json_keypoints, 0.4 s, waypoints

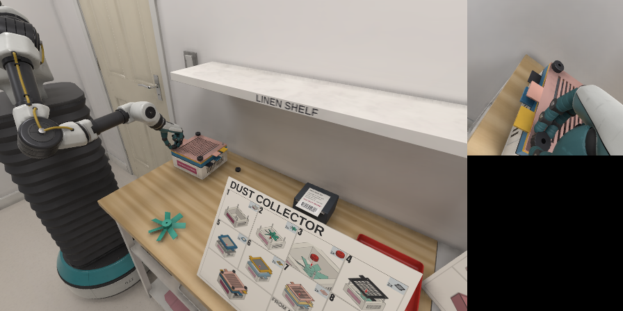R 368 -370 116, 0 0 -100, 99 12 0, 16, tips 17 32 123, 23 62 125, 6 64 125, -10 40 60, -21 40 54. Base. Camera -14 -1216 647, 55 63 -55, 75 -66 -1
{"arm": {"points": [368.7, -369.2, 236.4, 350.5, -371.9, 116.5, 386.1, -367.6, 116.3], "thumb": [17.3, 32.1, 123.4], "index": [23.3, 62.1, 124.8], "middle": [6.2, 63.8, 124.8], "ring": [-9.8, 40.4, 60.0], "little": [-20.7, 40.3, 54.5]}, "base": [0.0, 0.0, 0.000]}

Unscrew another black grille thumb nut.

{"arm": {"points": [369.3, -371.8, 237.1, 361.2, -379.6, 117.2, 376.3, -364.9, 117.1], "thumb": [15.8, 53.2, 115.4], "index": [21.6, 51.1, 120.9], "middle": [5.9, 52.8, 120.6], "ring": [-10.2, 40.9, 57.3], "little": [-20.8, 40.2, 52.7]}, "base": [0.1, -0.1, 0.001]}
